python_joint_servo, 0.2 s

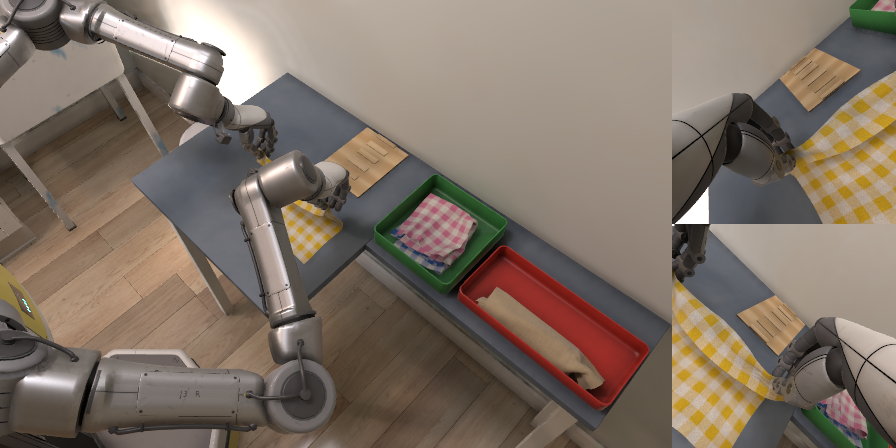R joints 48 48 -41 115 46 -83 47, 669 -189 106, -3 0 -100, 97 25 -3, 0, tips 18 48 132, 25 62 135, 6 59 133, -11 57 131. L joints 94 41 -91 88 -112 60 -108, 671 33 92, -6 0 -100, -99 8 6, 0, tips 18 -47 132, 24 -62 135, 6 -63 135, -11 -59 131. Torso joints 627. Base. Camera 293 -709 968, 34 45 -83, 73 -68 -7
right.servo_j([0.838, 0.842, -0.714, 2.006, 0.802, -1.451, 0.819])
right.gripper.move(0.000)
right.move_thumb(0.018, 0.048, 0.132)
right.move_index(0.025, 0.062, 0.135)
right.move_middle(0.006, 0.059, 0.133)
right.move_ring(-0.011, 0.057, 0.131)
left.servo_j([1.641, 0.722, -1.595, 1.542, -1.949, 1.046, -1.893])
left.gripper.move(0.000)
left.move_thumb(0.018, -0.047, 0.132)
left.move_index(0.024, -0.062, 0.135)
left.move_middle(0.006, -0.063, 0.135)
left.move_ring(-0.011, -0.059, 0.131)
torso.move(0.627)
base.move(0.000, 0.000, 0.000)

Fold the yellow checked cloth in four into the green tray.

right.servo_j([0.858, 0.833, -0.729, 1.999, 0.854, -1.536, 0.854])
right.move_thumb(0.019, 0.061, 0.126)
right.move_index(0.023, 0.052, 0.131)
right.move_middle(0.006, 0.057, 0.132)
right.move_ring(-0.011, 0.058, 0.131)
left.servo_j([1.627, 0.711, -1.590, 1.505, -1.857, 1.066, -1.966])
left.move_thumb(0.019, -0.061, 0.126)
left.move_index(0.023, -0.053, 0.131)
left.move_middle(0.006, -0.058, 0.133)
